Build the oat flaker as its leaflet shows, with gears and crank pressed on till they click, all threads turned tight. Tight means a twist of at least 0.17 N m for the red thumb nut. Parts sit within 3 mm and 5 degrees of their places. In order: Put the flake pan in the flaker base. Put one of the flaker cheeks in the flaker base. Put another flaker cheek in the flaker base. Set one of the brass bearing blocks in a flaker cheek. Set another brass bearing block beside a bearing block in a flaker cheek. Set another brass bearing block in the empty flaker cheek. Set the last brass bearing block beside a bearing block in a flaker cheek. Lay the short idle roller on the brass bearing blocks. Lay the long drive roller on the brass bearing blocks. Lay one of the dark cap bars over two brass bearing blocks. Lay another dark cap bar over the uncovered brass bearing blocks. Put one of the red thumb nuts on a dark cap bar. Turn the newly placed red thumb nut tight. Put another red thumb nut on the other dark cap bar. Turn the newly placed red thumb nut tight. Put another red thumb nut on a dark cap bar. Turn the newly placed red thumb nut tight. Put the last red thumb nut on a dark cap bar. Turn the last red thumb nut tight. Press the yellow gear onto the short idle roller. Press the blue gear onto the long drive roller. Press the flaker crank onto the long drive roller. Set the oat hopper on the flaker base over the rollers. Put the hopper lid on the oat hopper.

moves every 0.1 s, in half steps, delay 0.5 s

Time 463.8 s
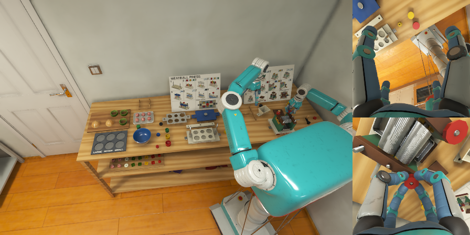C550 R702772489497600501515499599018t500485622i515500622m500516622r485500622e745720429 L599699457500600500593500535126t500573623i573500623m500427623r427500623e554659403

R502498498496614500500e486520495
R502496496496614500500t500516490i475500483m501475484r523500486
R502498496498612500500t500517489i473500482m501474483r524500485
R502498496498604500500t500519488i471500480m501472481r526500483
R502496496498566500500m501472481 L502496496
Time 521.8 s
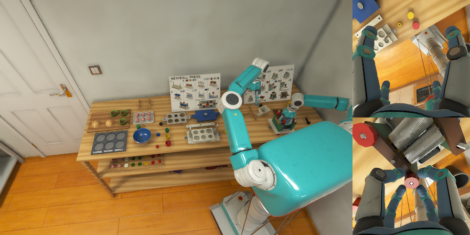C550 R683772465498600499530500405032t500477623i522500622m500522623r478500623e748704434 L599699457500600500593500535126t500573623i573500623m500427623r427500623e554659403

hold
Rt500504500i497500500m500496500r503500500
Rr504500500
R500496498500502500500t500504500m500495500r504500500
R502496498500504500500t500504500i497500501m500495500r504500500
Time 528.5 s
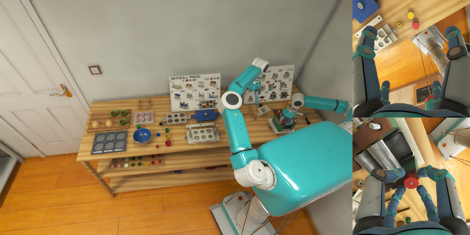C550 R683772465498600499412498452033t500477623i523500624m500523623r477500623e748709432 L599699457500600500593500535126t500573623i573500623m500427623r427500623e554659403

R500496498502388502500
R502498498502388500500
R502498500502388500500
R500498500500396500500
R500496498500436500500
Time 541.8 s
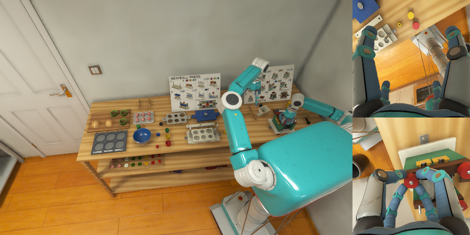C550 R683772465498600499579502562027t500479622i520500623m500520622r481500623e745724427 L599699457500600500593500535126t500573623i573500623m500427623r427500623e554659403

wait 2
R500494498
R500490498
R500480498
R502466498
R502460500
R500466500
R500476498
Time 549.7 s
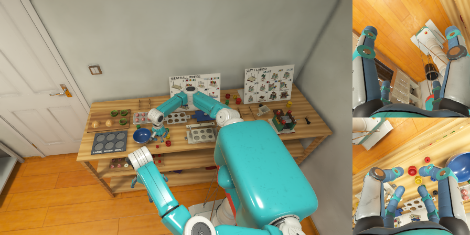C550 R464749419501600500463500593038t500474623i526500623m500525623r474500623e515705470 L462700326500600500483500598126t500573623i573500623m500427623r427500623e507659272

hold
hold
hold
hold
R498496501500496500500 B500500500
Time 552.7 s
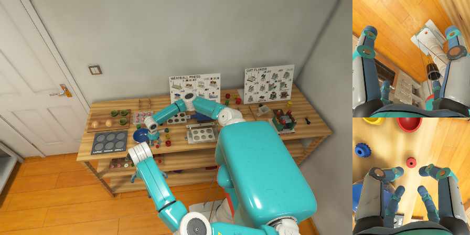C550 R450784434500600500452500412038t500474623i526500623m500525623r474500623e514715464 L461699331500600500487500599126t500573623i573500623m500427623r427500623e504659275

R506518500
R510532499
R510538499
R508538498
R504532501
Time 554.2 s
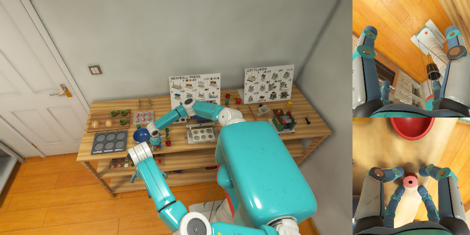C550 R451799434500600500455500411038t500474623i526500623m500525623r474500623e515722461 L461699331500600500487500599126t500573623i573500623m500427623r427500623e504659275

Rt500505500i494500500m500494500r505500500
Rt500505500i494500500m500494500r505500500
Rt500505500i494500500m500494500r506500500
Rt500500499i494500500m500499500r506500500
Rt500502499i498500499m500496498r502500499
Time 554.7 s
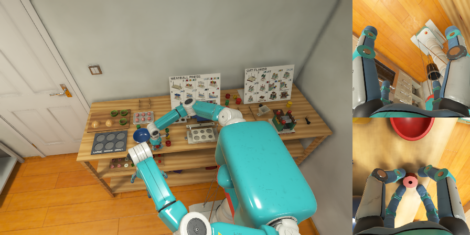C550 R452799434500600500455500411029t500479623i523500624m500521623r478500623e515722461 L461699331500600500487500599126t500573623i573500623m500427623r427500623e504659275

Rt500508496i489500494m500487493r511500494
Rt500515493i480500489m500478488r519500489
Rt500519490i475500485m500474484r525500485
Rt500518490r524500485
hold
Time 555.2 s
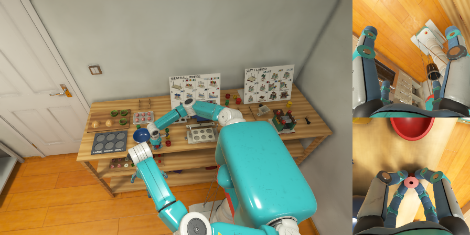C550 R452799434500600500455500411021t500483624i517500624m500517625r483500624e515722461 L461699331500600500487500599126t500573623i573500623m500427623r427500623e504659275

Ri477500486
hold
hold
R500488500
R503478501
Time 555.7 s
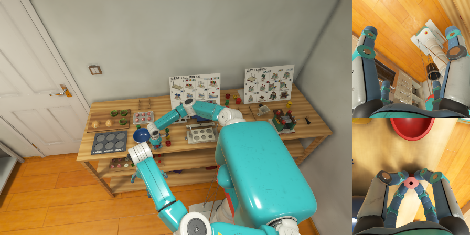C550 R452799434500600500455500411017t500484623i516500623m500515623r485500623e515722461 L461699331500600500487500599126t500573623i573500623m500427623r427500623e504659275

R506462505500502500500
R510448512500504500500
R517434522500506500500
R524424530500510500500
R528420537500512500500
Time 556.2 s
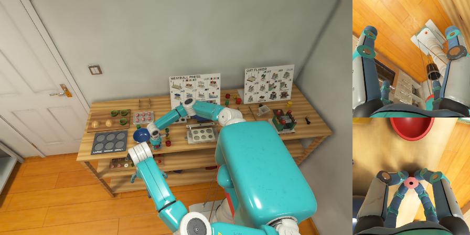C550 R452799434500600500455500411017t500485623i516500623m500515623r485500623e515722461 L461699331500600500487500599126t500573623i573500623m500427623r427500623e504659275

R532420542500512500500
R535418544500514500500e535434539
R535418544499514498500
R531426541499512498500
R528436535500510500500
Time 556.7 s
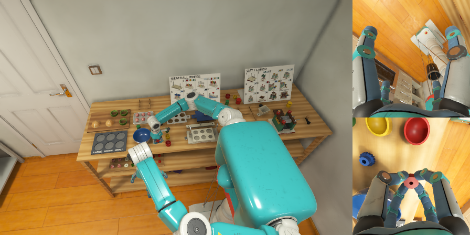C550 R455784438500600500450500413017t500485623i516500623m500515623r485500623e519714468 L461699331500600500487500599126t500573623i573500623m500427623r427500623e504659275

R520452525500508500500
R514466517500506500500
R507484508
hold
hold
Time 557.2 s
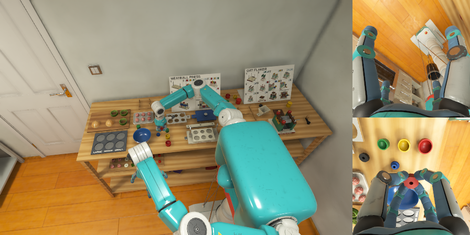C550 R464763450500600500440501420017t500485623i516500623m500515623r485500623e529697478 L461699331500600500487500599126t500573623i573500623m500427623r427500623e504659275

hold
B499500499
B495500493
B487500480
R508496504 B477500466
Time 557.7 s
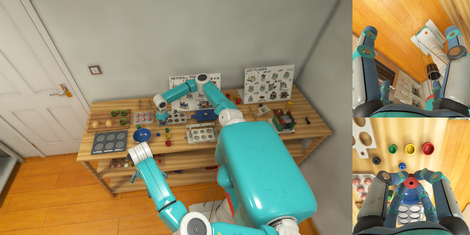C550 R467756454500600500436501423017t500485623i516500623m500515623r485500623e533690480 L461699331500600500487500599126t500573623i573500623m500427623r427500623e504659275

R512494504 B468500455
L510494503 B461499442
R504496500 L503496503 B456498431
B453498420
L501498502 B451498409
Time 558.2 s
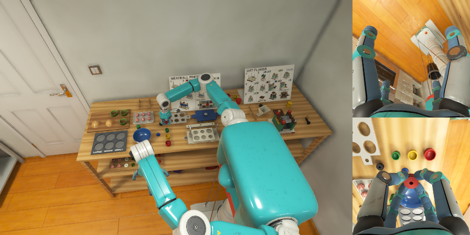C550 R474756458501600501434501425017t500485623i516500623m500515623r485500623e540690481 L464700335500600500491500600126t500573623i573500623m500427623r427500623e505659276

R503496501 B450497405
R503496501 B452496405
B457494409
B464493416
B472493426
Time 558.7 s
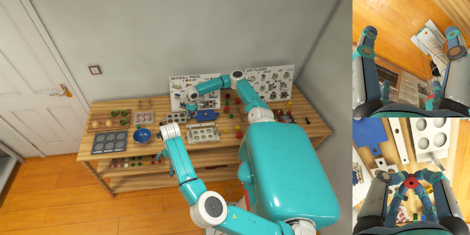C550 R523756474501600500421501439017t500485623i516500623m500515623r485500623e587690485 L490699356500600499510501600126t500573623i573500623m500427623r427500623e517659290

R496498498 L496500498 B481492438
B491491452
R496500501 B500491466
R496500502 L496500502 B504490476
R496498499 B504490478
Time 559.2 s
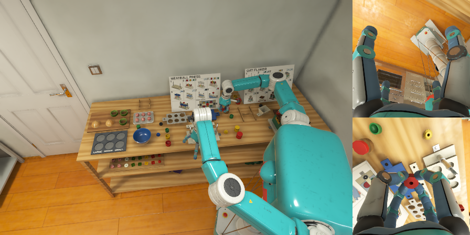C550 R578756483500600500410500457017t500485623i516500623m500515623r485500623e644690479 L520699374499600500531501595126t500573623i573500623m500427623r427500623e533659304

B505489471
B506488460
B506486456
B506485449
B508484439
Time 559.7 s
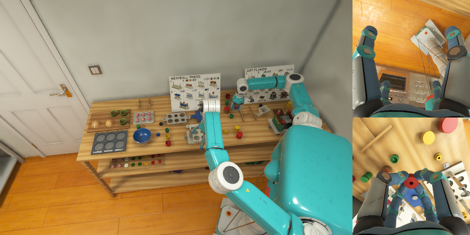C550 R599756487501600500405501469017t500485623i516500623m500515623r485500623e668690473 L528700386500600500542501591126t500573623i573500623m500427623r427500623e535659314

R504498500 L503496499 B508482437
B508479441
B508477440
B509475439
B508473443
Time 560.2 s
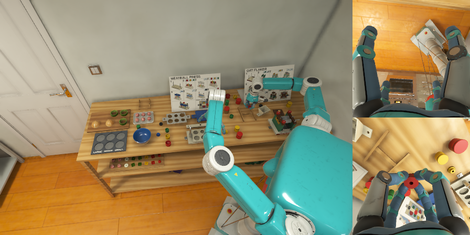C550 R627756489501600500401501488017t500485623i516500623m500515623r485500623e690690464 L538700404500600500559500581126t500573623i573500623m500427623r427500623e531659331

B507470446
B506468451
B506465456
B505463463
R498498502 B503461470
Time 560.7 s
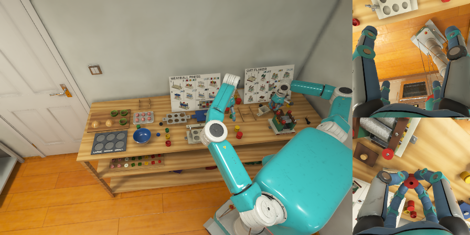C550 R669756483501600500402501518017t500485623i516500623m500515623r485500623e721690441 L559699428499600500580500560126t500573623i573500623m500427623r427500623e530659361

B502459480
B501458490
B500456501
R498498500 B498456507
hold
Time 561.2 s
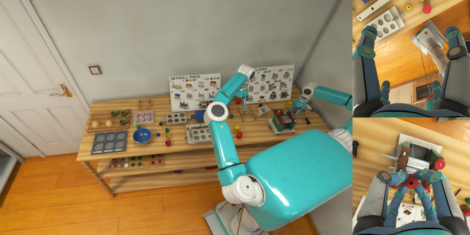C550 R700756471500600500409501541017t500485623i516500623m500515623r485500623e741690415 L580699444499600500592501538126t500573623i573500623m500427623r427500623e536659387

hold
hold
hold
hold
hold
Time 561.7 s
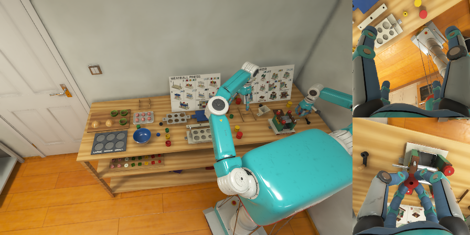C550 R705756469500600500411501546017t500485623i516500623m500515623r485500623e745690409 L583700448499600500594501534126t500573623i573500623m500427623r427500623e538659395

L500498498
hold
R502496496
B500500500
R500490500
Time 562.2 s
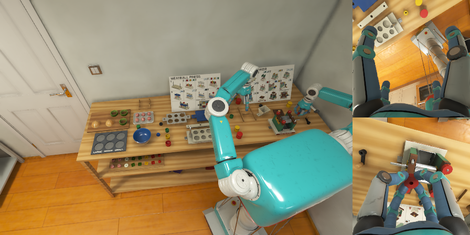C550 R704756470501600500411501545017t500485623i516500623m500515623r485500623e744690410 L583699448500600500594500534126t500573623i573500623m500427623r427500623e538659394

R496482504
R506474494500494500500m500476485 L506498498
R511466487500484500500
R501472494500466500500
R494482504500452500500 L494498503
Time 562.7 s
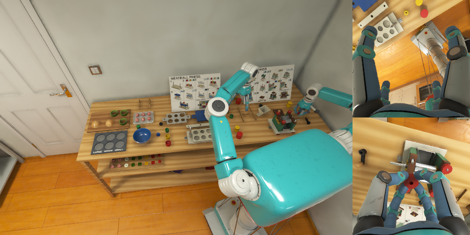C550 R703756471500600500410500544017t500485623i516500623m500515623r485500623e744690411 L582699448499600500594501535126t500573623i573500623m500427623r427500623e537659394

R496492504500440500500 L494500504
R500498498500432502500
R499500492500430502500
R499500494500430500500
R498502498500428500500
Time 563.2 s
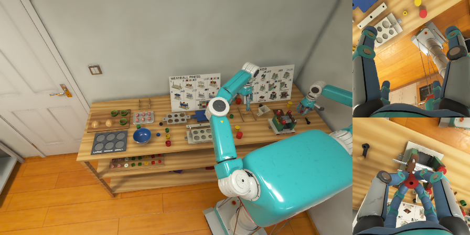C550 R705750468501600500404501528017t500485623i516500623m500515623r485500623e745687409 L584699447499600500594500534126t500573623i573500623m500427623r427500623e538659394

R498504500500428500500
R500502496500430500500
R501502494500430500500
R500502496500428500500 L500496496
R500502498500428500500
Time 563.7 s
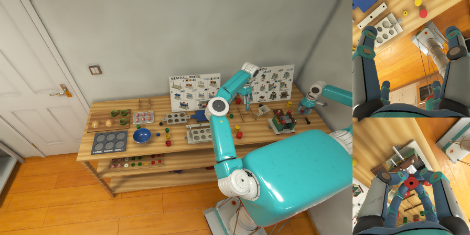C550 R705750468500600501406500466017t500485623i516500623m500515623r485500623e745687408 L584699448500600500594500534126t500573623i573500623m500427623r427500623e538659394

R500502496500428500500
R500500496502430500500
R500504496502432500500
R500508496500436498500
R500514496500450498500
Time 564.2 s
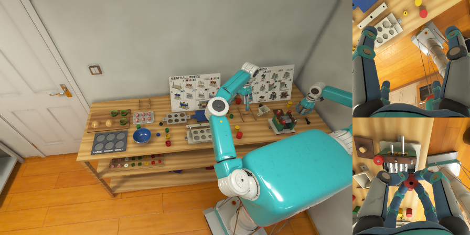C550 R704751468500600501448500414017t500485623i516500623m500515623r485500623e745687408 L584699448499600500594500534126t500573623i573500623m500427623r427500623e538659394

R500516498500464500500
R500518498500480500500
R500516498
R500508498502498500500
hold
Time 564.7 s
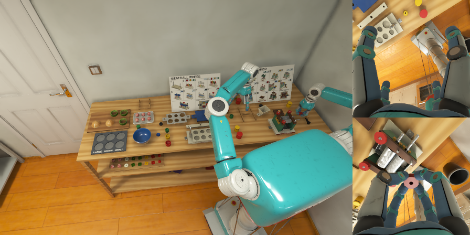C550 R704753467500600502509502400017t500485623i516500623m500515623r485500623e745688408 L584699448500600500594500534126t500573623i573500623m500427623r427500623e538659394

R502496498500500500500
hold
hold
R500504500500496500500
R502510500500488500500
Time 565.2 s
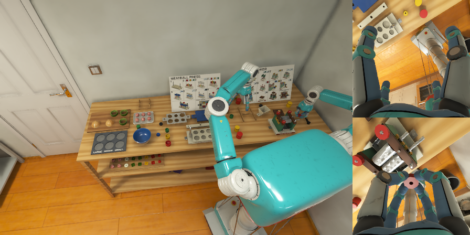C550 R704758467500600502522502402017t500485623i516500623m500515623r485500623e745690408 L584699448500600500594500534126t500573623i573500623m500427623r427500623e538659394

R502518498500482500500
R502522498500480502500
R500524500498478502500
R500524500498476500500
R500522498500480500500
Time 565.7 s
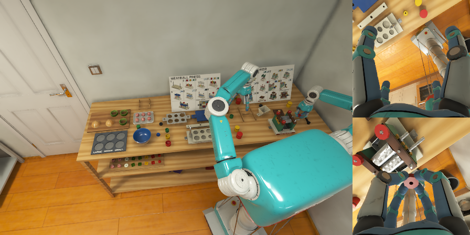C550 R704758467499600502524502403017t500485623i516500623m500515623r485500623e745690408 L584699448500600500594500534126t500573623i573500623m500427623r427500623e538659394

R502520498500486500500
R502516498
R502514498500498500500
R500514500
R500514498i476500485m500476486
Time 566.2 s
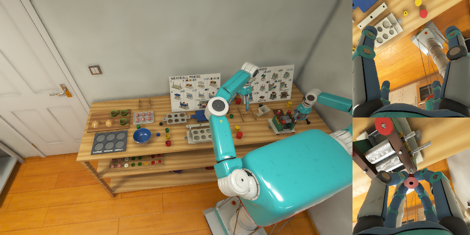C550 R704765467498600501543501410017t500485623i516500623m500515623r485500623e745694408 L584699448500600500594500534126t500573623i573500623m500427623r427500623e538659394

R500512498
R502508498
R502504498
hold
hold
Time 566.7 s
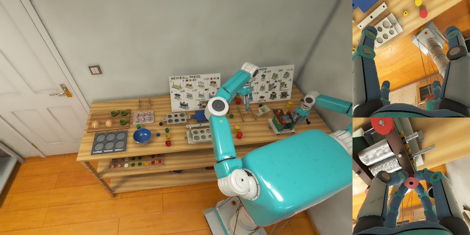C550 R704770468498600501547501412017t500485623i516500623m500515623r485500623e744697409 L584699448500600500594500534126t500573623i573500623m500427623r427500623e538659394

R502502498500522500500t500520488i473500482m500473483r527500482
R502502498500548500500t500521487i471500480m500470481r529500480
R502502498500580502500t500522486i471500479m500470480r530500479
R502502498500604502500
R502502498498616500500e500500500
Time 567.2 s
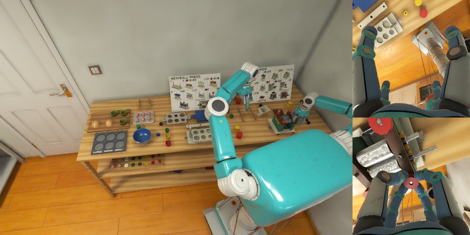C550 R704772467498600501547502412017t500485623i515500623m500515623r485500623e744698409 L583699448500600500594500534126t500573623i573500623m500427623r427500623e538659394

R502502498498618500500
R502502498498618500500
R502502498500618502500
R502502498500618502500
R502502498498618500500
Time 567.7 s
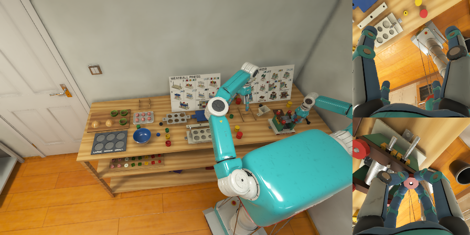C550 R704772467498600501484501401017t500485623i515500622m500515623r485500623e744699408 L583699448500600500594500534126t500573623i573500623m500427623r427500623e538659394

R502502498498618500500 L502498500
R502502498498618502500
R502502498498618502500
R502502498498620500500
R502502498498620500500
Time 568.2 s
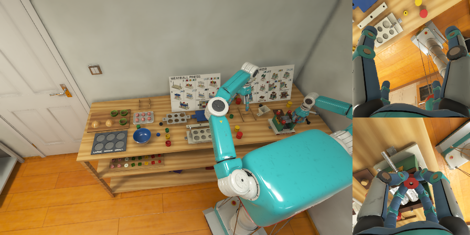C550 R704772467498600502405499469017t500485623i515500622m500515623r485500623e744699408 L583699448500600500594500534126t500573623i573500623m500427623r427500623e538659394

R502502498500618502500
R502502498500618502500
R502502498498618502500
R502502498498618500500e500506498
R502502498498618500500
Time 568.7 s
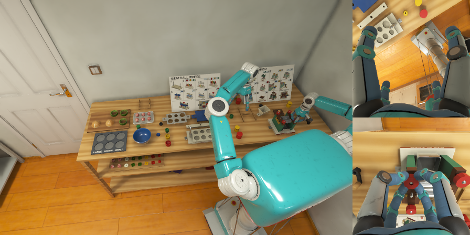C550 R704772468498600501429498571017t500485623i515500622m500515623r485500623e744702408 L584699448500600500594500534126t500573623i573500623m500427623r427500623e538659394

R502500498498618502500
R502500498500618502500
R502502498500618500500
R502502498498620500500
R502500498498620502500
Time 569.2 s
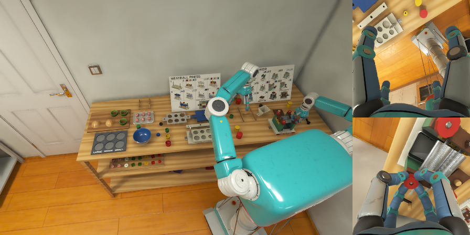C550 R704772468498600501530499595017t500485623i515500622m500515623r485500623e744704407 L584699448500600500594500534126t500573623i573500623m500427623r427500623e538659394

R502500498500618502500
R502500496500618500500e500508496
R502500496498610500500
R502502498498570500500
R502500498500526500500
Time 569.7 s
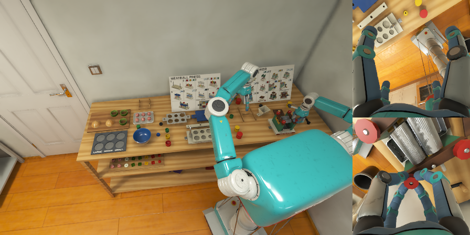C550 R704772468498600501599502516017t500485623i515500622m500515623r485500623e744707407 L583699448500600500594500534126t500573623i573500623m500427623r427500623e538659394

hold
hold
Rt500517491i477500486m499476486r524500485
R502500496500498500500t500506497i492500496m500491496r509500496
R502500496500484500500t500499500i501500500m500501500r499500500
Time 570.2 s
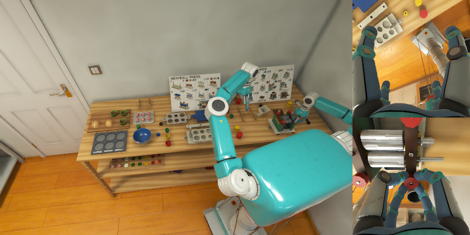C550 R704772468498600501577502436017t500485623i515500622m500515623r485500623e743709406 L583699448500600500594500534126t500573623i573500623m500427623r427500623e538659394

R502502498500462500500t500498500i502500500m500502500r498500500
R502502498500428500500t500497500i502500500m500503500r497500500
R502500498500398500500t500496500i503500500m500504500r496500500
R502498498502386500500t500496500i504500500m500506500r495500500
R500496498502384500500t500496500i504500500m500504500
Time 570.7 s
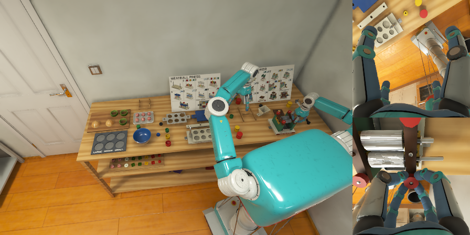C550 R704772468498600501578502438018t500484623i516500623m500515623r485500623e743709406 L584699448500600500594500534126t500573623i573500623m500427623r427500623e538659394

R500496500502382498500t500499500
R500496500502382498500i501500500r499500500
R500496498500384500500
R500498498500384500500
R502498500502382500500
